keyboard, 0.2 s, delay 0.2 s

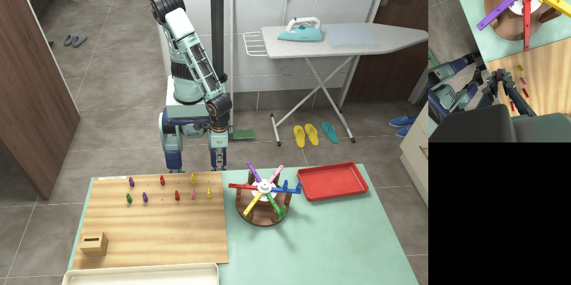R 1 970 792, 0 100 -1, 2 -1 -100, 11. Base. Camera 1131, -2 74 67, 100 2 0

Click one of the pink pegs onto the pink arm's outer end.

> d51 r4 w2 e2 x11
